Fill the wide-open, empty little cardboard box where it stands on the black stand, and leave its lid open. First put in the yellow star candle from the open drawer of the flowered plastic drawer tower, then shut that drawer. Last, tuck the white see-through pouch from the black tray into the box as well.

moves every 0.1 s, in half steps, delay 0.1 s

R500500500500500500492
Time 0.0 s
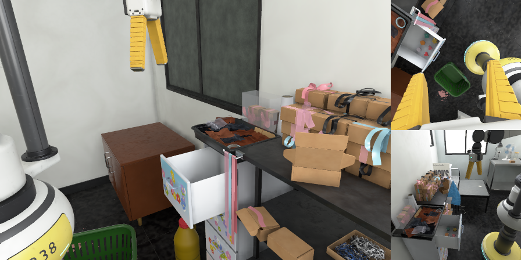C519 R471515418500600500471500404111e377433360

R507524512500506500500
R518560531498518499484
R527584545497526498500
R530592549497528498476
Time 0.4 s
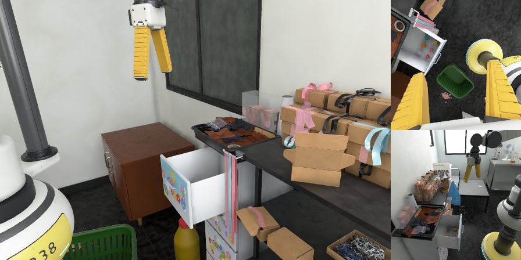C519 R474525423501600499461499408096e385432365

R527590545497526498500
R529592546497526498492
R530590549497526498500
R528590548497528498492
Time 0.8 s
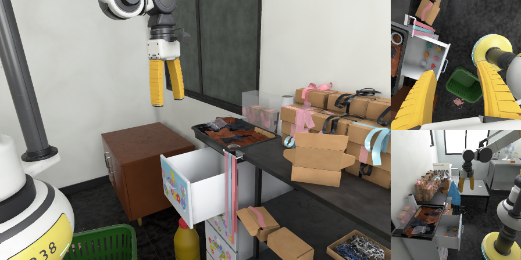C519 R481544432501600495444497417080e401434377

R528590548497528498500
R528590548498526499491
R527590545498526499500
R528592548497528498492
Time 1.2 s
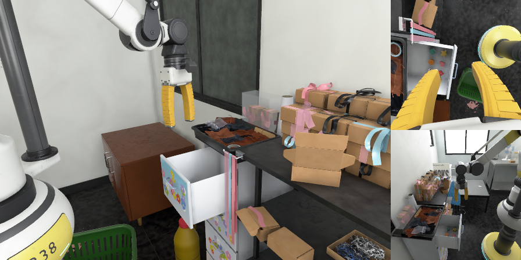C519 R486561441501600493431496428064e413439387

R528592548497528498500
R527594545497526498491
R524594540497526498500
R521598536497528498500
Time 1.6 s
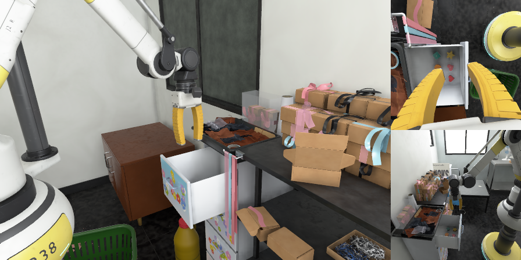C519 R492583451501599489417494445048e431453405

R518602531499522497500
R516602523
R509604516500502500500
R505606511
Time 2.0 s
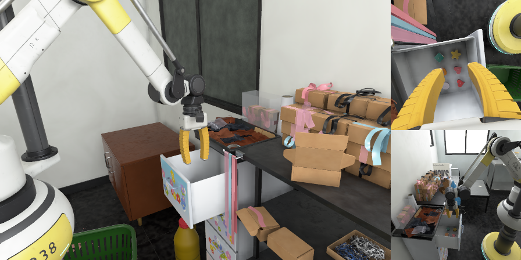C519 R495602456501599488412495454048e439464413

R502608504
R502604501
R500578500
R500538500
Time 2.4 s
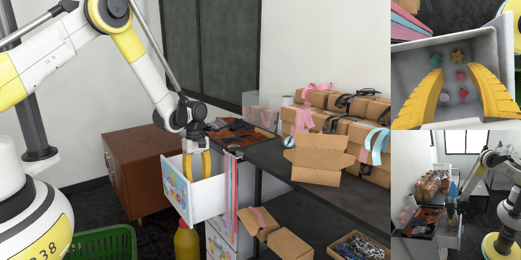C519 R496626457500599488412495454048e449484422

hold
hold
R500506500500502500500
R498536492499506504500
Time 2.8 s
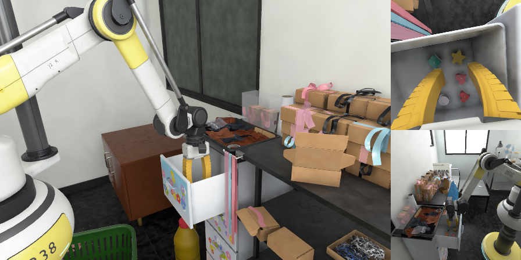C519 R496627457500599488411495454048e449485422

R498568482497512508500
R499580480496512507500
R497570483497508505500
R495556487
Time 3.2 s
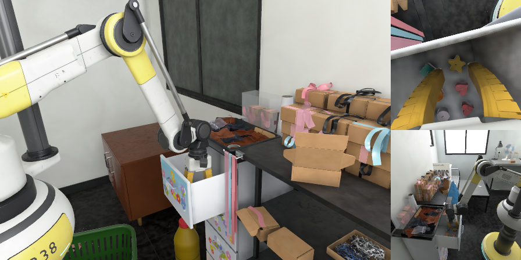C519 R495641453495599486409490461048e454497424

R497546491
R499526494
R499510497
hold
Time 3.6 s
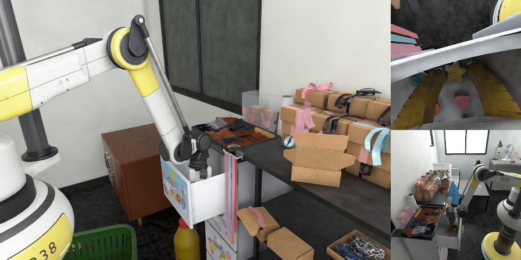C519 R495648452494599486409489461048e456503424

R499500502500500500460
R499500502500500500460
R500500500500500500460
hold
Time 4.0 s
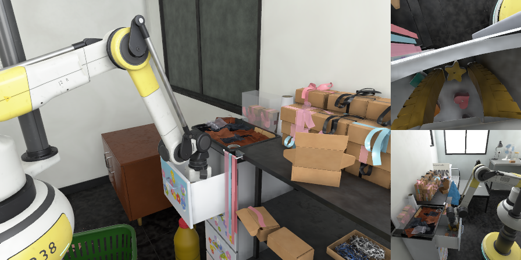C519 R495648452494599486409489461048e456503425

hold
R500500500500500500462
hold
hold
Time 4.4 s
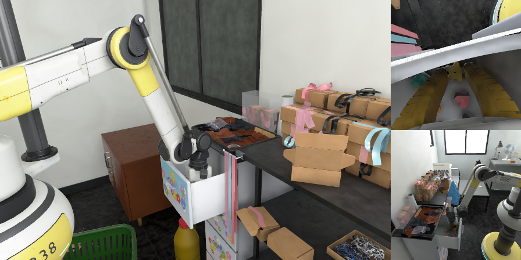C519 R495647452494599486409489461032e456502424

R500504500
hold
hold
hold
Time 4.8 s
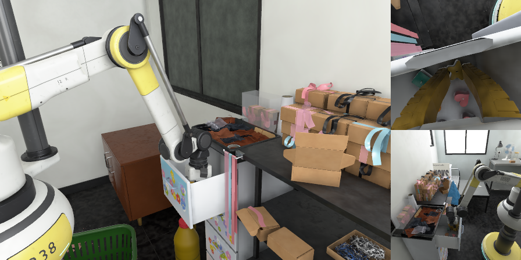C519 R495646452494599486409489461022e455502424

hold
hold
hold
hold
